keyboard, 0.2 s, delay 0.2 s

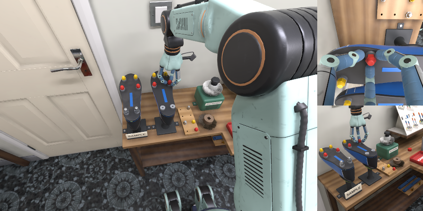R 52 445 493, 1 100 0, -35 0 -94, 24, tips 0 -20 146, 17 10 147, -17 10 147. Base. Head -9 52. Camera 647, 0 79 62, 100 0 0

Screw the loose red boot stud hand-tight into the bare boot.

> x11 thumb 0 3 0 index -3 -1 0 middle 2 -2 0
